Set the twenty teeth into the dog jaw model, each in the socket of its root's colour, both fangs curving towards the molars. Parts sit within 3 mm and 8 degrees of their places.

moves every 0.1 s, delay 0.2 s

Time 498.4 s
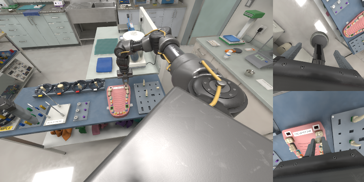C552 R473657392500600499599500515022e524562374 L423568266500600500569500572110e389485213 E453552

R446500503
R454502503
R463505502
R477511502
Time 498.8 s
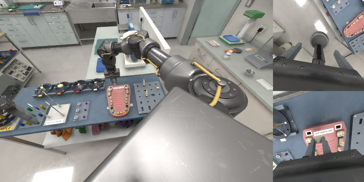C552 R451657394500600499599500515022e500564366 L423568266500600500569500572110e389485213 E453552

R489516501
R498516501
R500512501
R501506501
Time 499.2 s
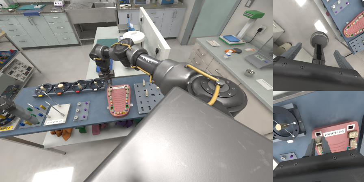C552 R445662394500600500599500515022e489569359 L423568266500600500569500572110e389485213 E453552

hold
hold
hold
R500504500
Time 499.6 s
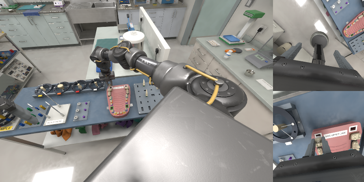C552 R445664394500600500599500515022e488571358 L423568266500600500569500572110e389485213 E453552

R500508500
R500513500
R500515500
R500515499
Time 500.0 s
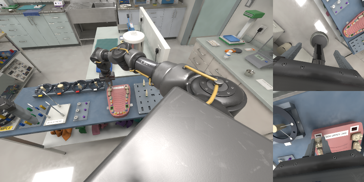C552 R445667394500600500599500515022e487573356 L423568266500600500569500572110e389485213 E453552

R500511500
R500506500
hold
R500501500
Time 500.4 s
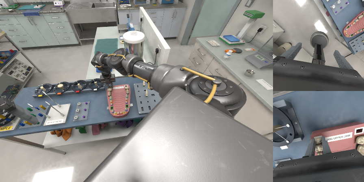C552 R445671394500600500599500515022e484577353 L423568266500600500569500572110e389485213 E453552

hold
hold
R500501500500500500511
hold
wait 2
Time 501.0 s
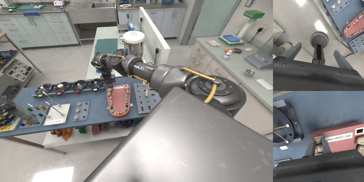C552 R445672394500600500599500515026e484577353 L423568266500600500569500572110e389485213 E453552

hold
hold
R500493500
R500482500
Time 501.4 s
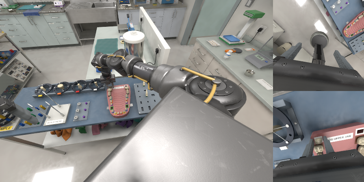C552 R445672394500600500599500515033e484577353 L423568266500600500569500572110e389485213 E453552

R509474500
R523471500
R539474501
R552485500
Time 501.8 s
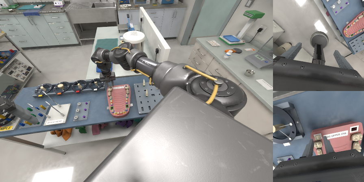C552 R449663394500600500599500515033e495569362 L423568266500600500569500572110e390485213 E453552

R559496499
R561500499
R560500500e561493514
R561500499
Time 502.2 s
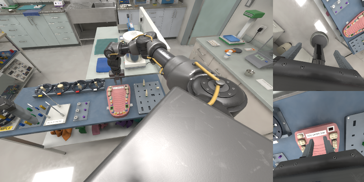C552 R470659394500600500599500515033e521565373 L423568266500600500569500572110e389485212 E453552

R561500499
R561500499
R561500500
R561500500
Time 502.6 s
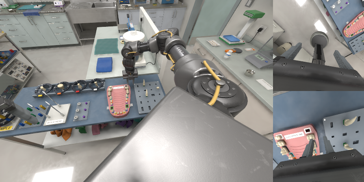C552 R495659394500600500599500515033e546563375 L423567266500600500569500572110e389485212 E453552

R560500500
R560500499
R560500499500500499503
R561500500
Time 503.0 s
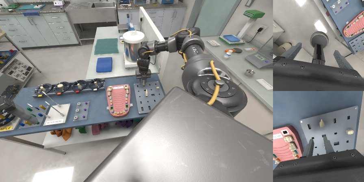C552 R519659394500600500599500515033e568561372 L423567266500600500569500572110e389485212 E453552

R558504500
R550513500
R537523500
R519530500
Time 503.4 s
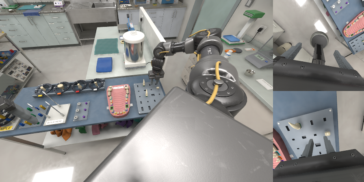C552 R542661394500600500599500515036e585560365 L423567266500600500569500572110e389485213 E453552

R505530500
R499523500
R499512500
hold
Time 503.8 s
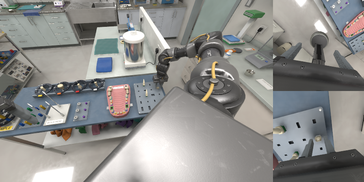C552 R547673393500600500599500515036e584564365 L423567266500600500569500572110e389485212 E453552

hold
R500500499
Re498497501
hold
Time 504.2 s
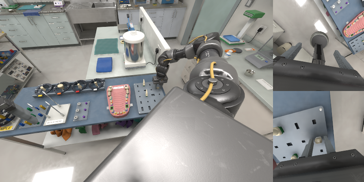C552 R547674394500600500599500515036e584564365 L423567266500600500569500572110e389485213 E453552

hold
R500500500500500500464
hold
hold
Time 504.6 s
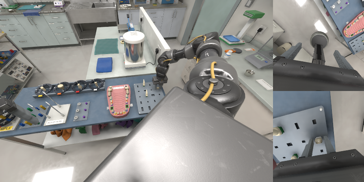C552 R547674393500600500599500515036e583564365 L423568266500600500569500572110e389485213 E453552

hold
hold
hold
hold
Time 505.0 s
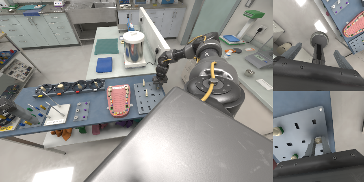C552 R547674393500600500599500515022e583564365 L423568266500600500569500572110e389485213 E453552

R500496499
R500490499
R500481500
R499473500
R490466501
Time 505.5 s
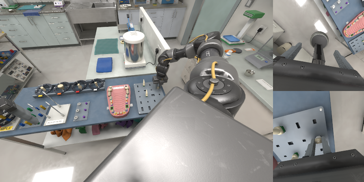C552 R547671393500600500599500515022e585562364 L423568266500600500569500572110e389485213 E453552

R478464501
R462474502
R449488503
R442497505
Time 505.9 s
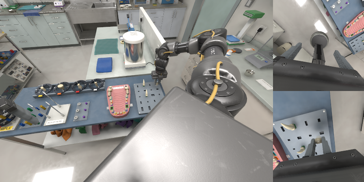C552 R539658394500600500599500515022e584559366 L422568266500600500569500572110e388485213 E453552

R440500505e450502518
R441500505
R443499504
R443499503
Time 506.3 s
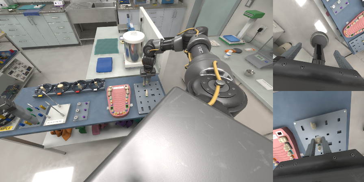C552 R516656396500600500599500515022e564559373 L423567266500600500569500572110e389485212 E453552

R443500503
R444500504
R450500504
R456502503
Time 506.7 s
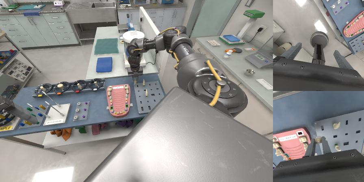C552 R493656398500600500599500515022e543561376 L423567266500600500569500572110e389485212 E453552

R464505503
R478511501
R491517500
R499516500
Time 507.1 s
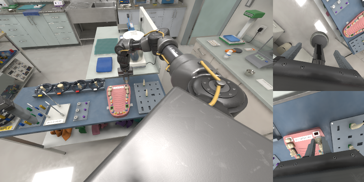C552 R478658399501600500599500515022e527564374 L423567266500600500569500572110e390485212 E453552

R500511501
R500505501
hold
hold
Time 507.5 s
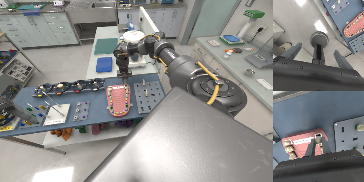C552 R477664399500600500599500515022e525567373 L423567266500600500569500572110e389485212 E453552

hold
hold
R500504500
R500509499
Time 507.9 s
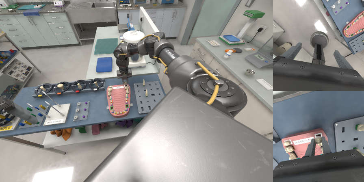C552 R478663399500600500599500515022e525567374 L423567266500600500569500572110e389485212 E453552

R500514499
R500515500
R500515500
R500511500
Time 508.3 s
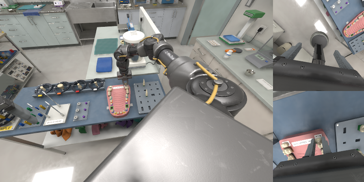C552 R478668399500600500599500515022e524570373 L423567266500600500569500572110e389485212 E453552

R500506500
R500502500
hold
hold
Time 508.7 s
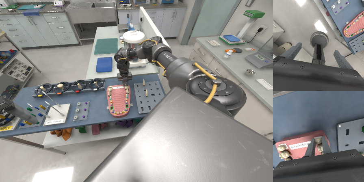C552 R477671399500600500599500515022e523572372 L423567266500600500569500572110e389485212 E453552

hold
R500501500500500500511
hold
hold
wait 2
